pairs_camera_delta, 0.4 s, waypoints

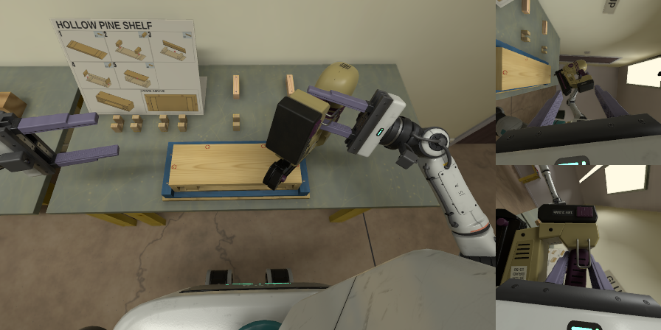R 125 -127 476, -95 -31 -1, 25 -75 -61, 44. L -292 -58 459, 97 -18 16, 3 -58 -81, 81. Base. Camera 738, 1 -41 -91

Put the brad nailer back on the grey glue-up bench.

R: position x=+138 y=-19 z=+46 rotation rx=-5.4 ry=+3.1 rz=+12.9 grip=-10 | L: position x=+0 y=+1 z=-1 rotation rx=+0.2 ry=+0.0 rz=+0.0 | base forward=+0 left=+0 turn_left=+0.0
